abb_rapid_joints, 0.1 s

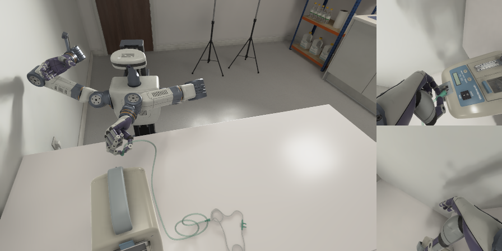R joints 34 113 50 135 -97 80 -20, 294 -265 1184, 87 47 15, 48 -88 0, 96, tips 15 -12 123, 21 106 124, 4 106 125, -13 107 122, -28 104 102. L joints 131 21 -102 88 -129 52 -173, 679 16 1050, 89 36 -30, -42 89 -19, 0, tips 18 -35 106, 19 -53 108, 7 -45 63, -11 -43 56, -22 -42 51. Torso joints 351. Camera 1162 168 1628, -72 11 -69, 12 99 3
T_ROB_R: MoveAbsJ [34.2,113.3,50.1,134.7,-96.5,80.3,-20.4], vmax, fine, tool0;
T_ROB_R: g_MoveTo 96.0;
T_ROB_R: Set_thumb [14.9,-12.0,123.1];
T_ROB_R: Set_index [21.1,105.6,124.2];
T_ROB_R: Set_middle [3.9,106.3,125.3];
T_ROB_R: Set_ring [-12.6,106.7,121.6];
T_ROB_R: Set_little [-28.1,104.4,102.2];
T_ROB_L: MoveAbsJ [130.7,20.6,-101.5,88.2,-129.4,52.4,-172.6], vmax, fine, tool0;
T_ROB_L: g_MoveTo 0.0;
T_ROB_L: Set_thumb [17.8,-34.8,106.1];
T_ROB_L: Set_index [18.8,-52.9,108.3];
T_ROB_L: Set_middle [6.5,-44.9,62.9];
T_ROB_L: Set_ring [-10.5,-42.9,56.2];
T_ROB_L: Set_little [-22.2,-42.1,50.9];
Set_torso [351.1];

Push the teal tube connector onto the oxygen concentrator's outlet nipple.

T_ROB_R: MoveAbsJ [34.1,113.3,50.1,134.7,-96.5,80.2,-20.4], vmax, fine, tool0;
T_ROB_L: MoveAbsJ [138.1,16.1,-115.1,82.2,-127.7,37.0,-173.3], vmax, fine, tool0;
T_ROB_L: Set_thumb [18.1,-43.7,101.1];
T_ROB_L: Set_index [20.3,-44.1,103.6];
T_ROB_L: Set_middle [6.5,-44.9,62.8];
T_ROB_L: Set_ring [-10.7,-42.9,56.1];
T_ROB_L: Set_little [-21.9,-42.2,50.7];
